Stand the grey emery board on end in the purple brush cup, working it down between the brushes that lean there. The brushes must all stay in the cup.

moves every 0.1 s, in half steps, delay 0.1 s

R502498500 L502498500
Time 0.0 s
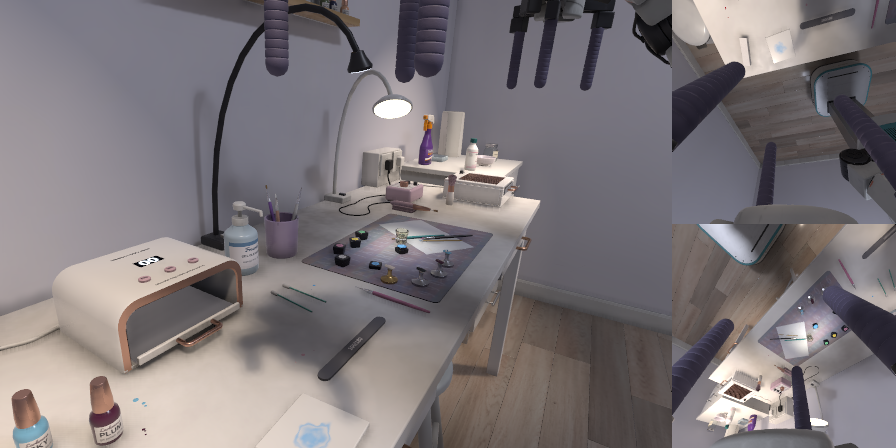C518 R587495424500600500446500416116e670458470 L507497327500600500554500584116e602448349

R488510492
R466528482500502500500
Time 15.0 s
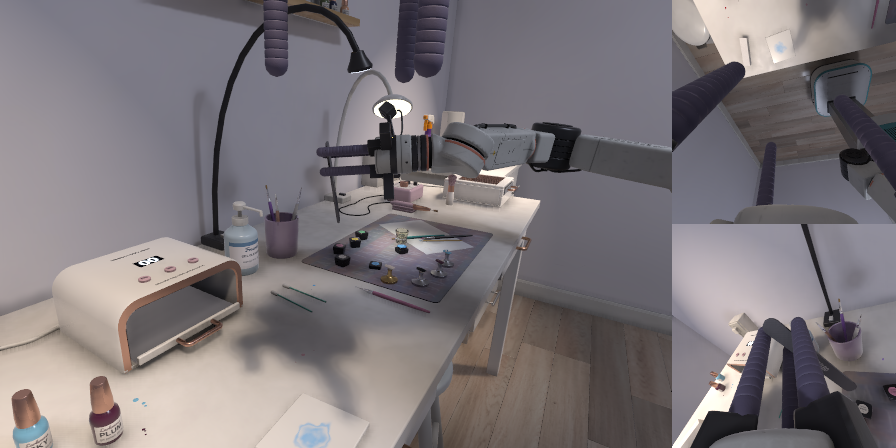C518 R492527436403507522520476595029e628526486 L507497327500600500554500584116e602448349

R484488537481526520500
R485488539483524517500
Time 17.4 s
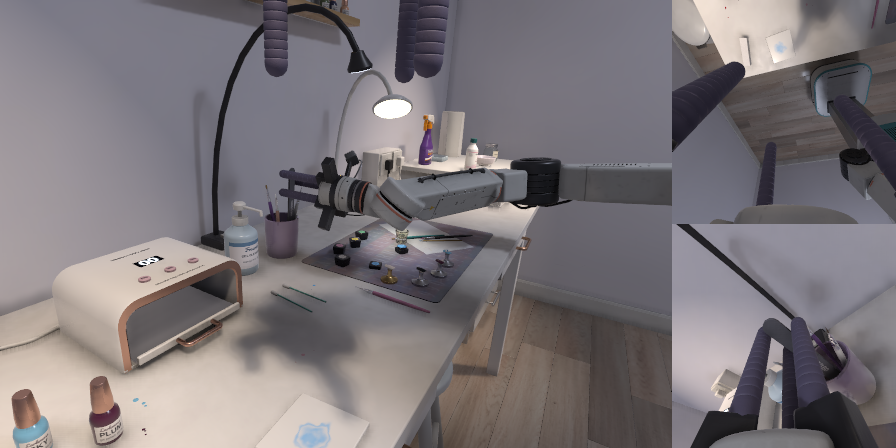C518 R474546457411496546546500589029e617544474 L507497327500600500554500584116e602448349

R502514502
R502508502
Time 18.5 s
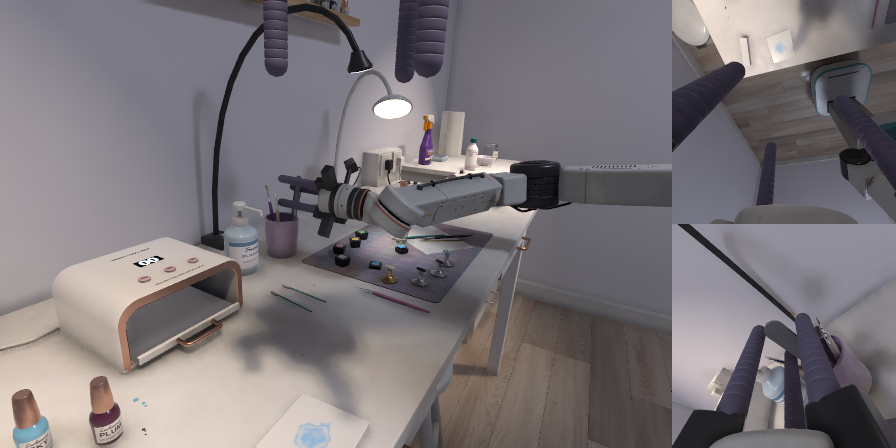C518 R474549457411496546546500589042e618545474 L507497327500600500554500584116e602448349

R540498483
R547496478
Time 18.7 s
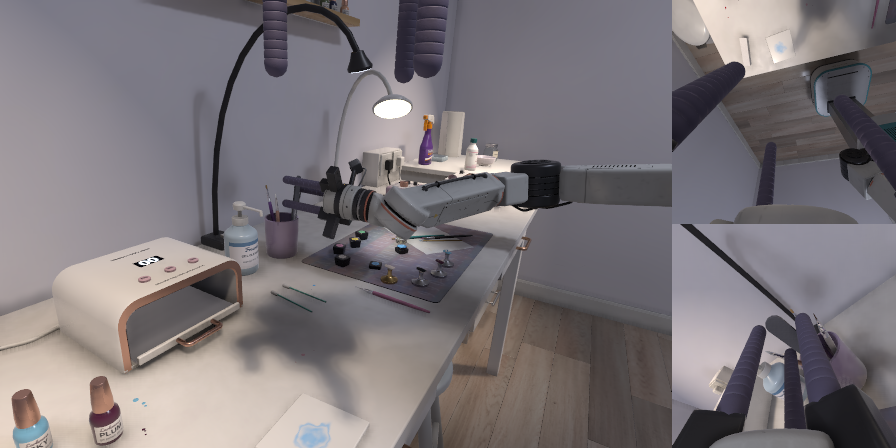C518 R480549454411496546546500589042e619545476 L507497327500600500554500584116e602448349

R554492474500500500519
R565486468e522502522
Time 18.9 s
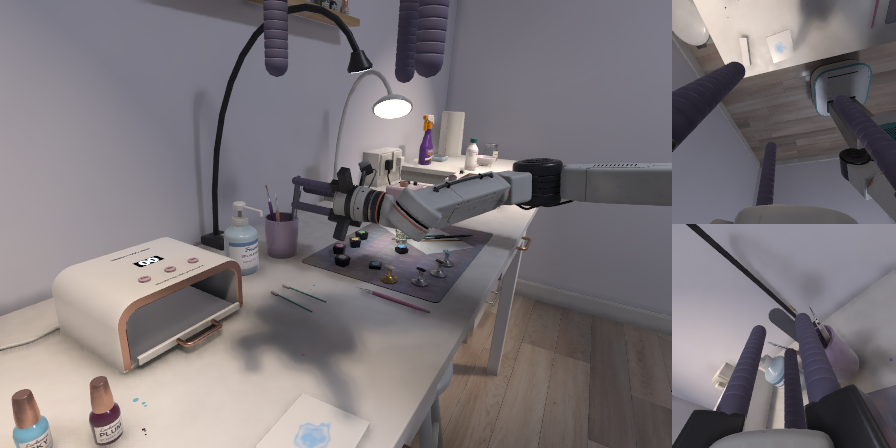C518 R484548452411496545545500589042e622544479 L507497327500600500554500584116e602448349

R565478468500500500538e520496521
R554470474
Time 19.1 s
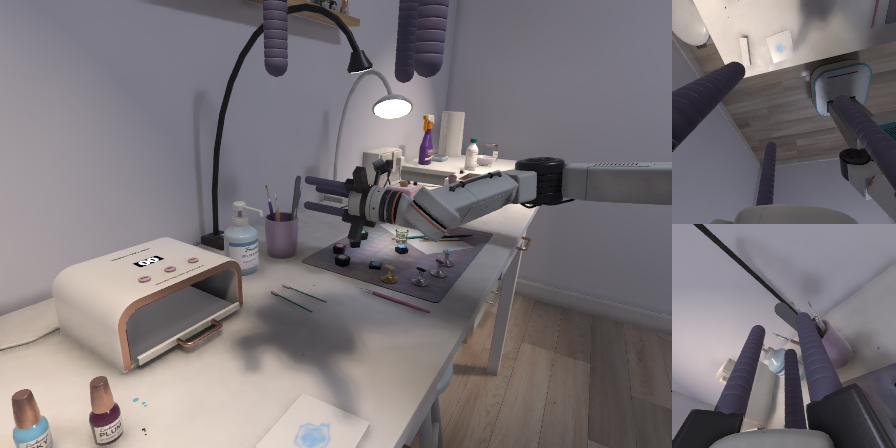C518 R493546447411497545545500589079e624543481 L507497327500600500554500584116e602448349

R537474481
R517486493
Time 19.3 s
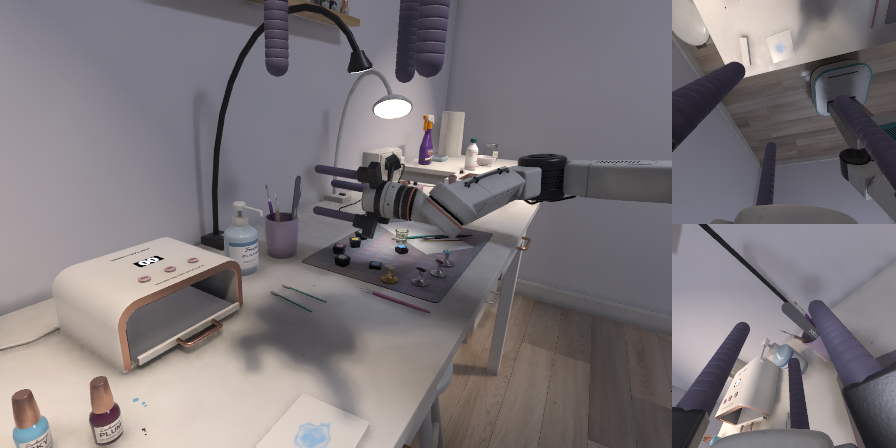C518 R496544446411497545545500589080e625541483 L507497327500600500554500584116e602448349

hold
hold
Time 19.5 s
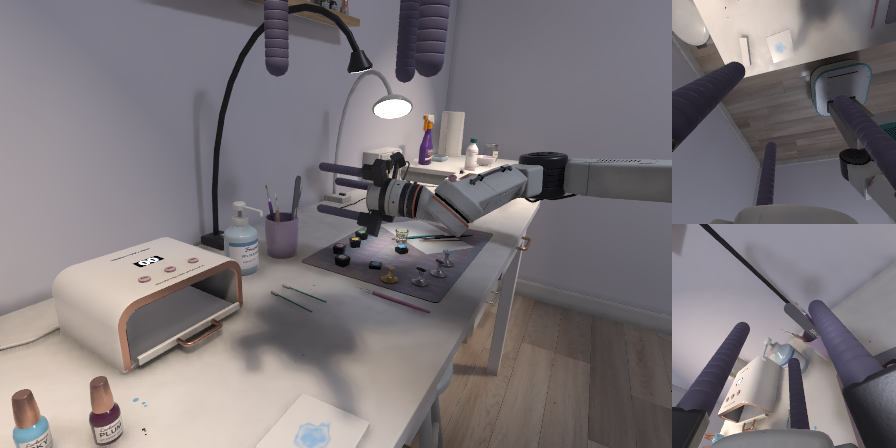C518 R496543446411497545545500589080e625541483 L507497327500600500554500584116e602448349

hold
hold
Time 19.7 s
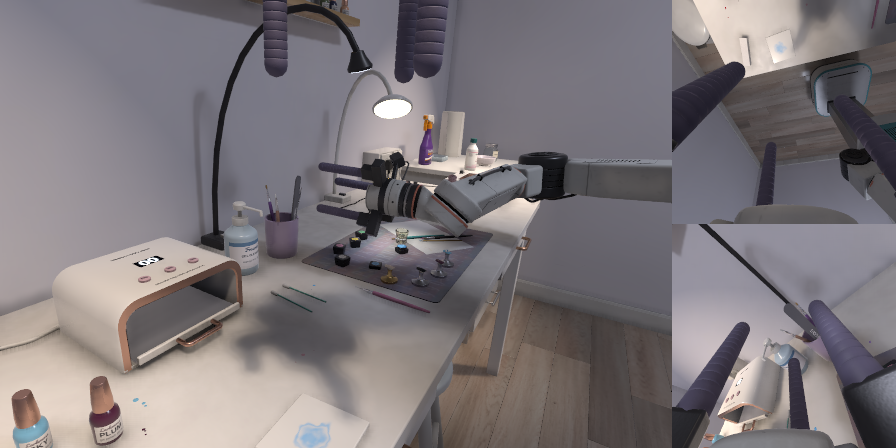C518 R496543446411497545545500589080e625541483 L507497327500600500554500584116e602448349

hold
hold
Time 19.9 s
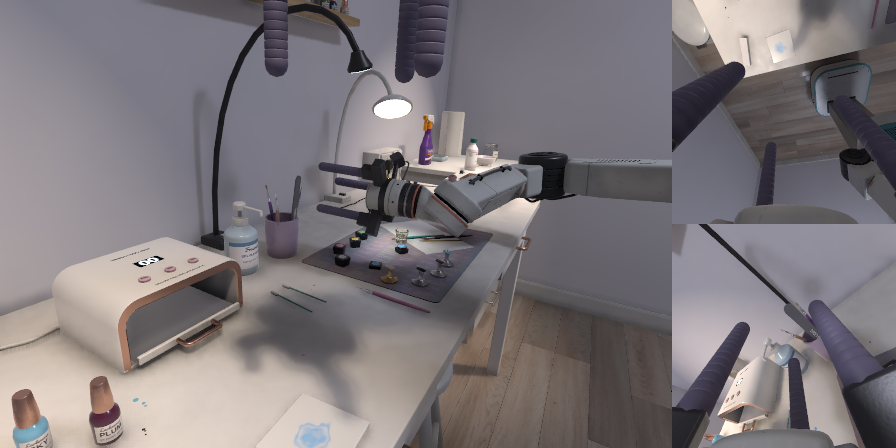C518 R496543446411497545545500589080e625541483 L507497327500600500554500584116e602448349

hold
hold
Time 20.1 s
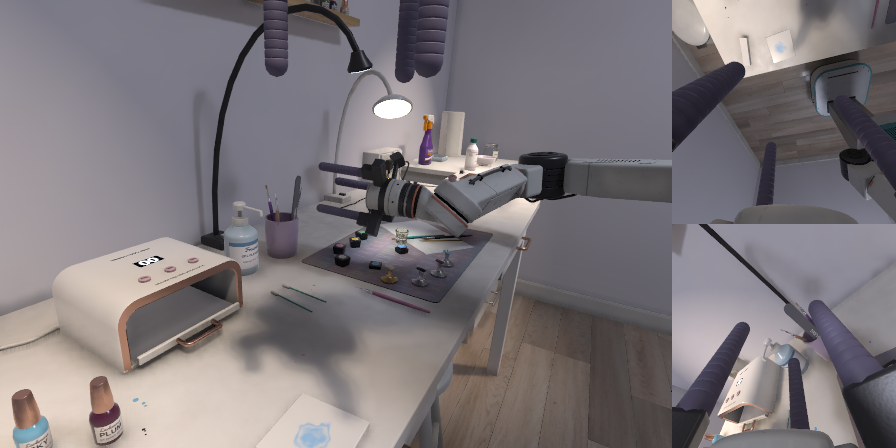C518 R496543446411497545545500589080e625541483 L507497327500600500554500584116e602448349

hold
hold
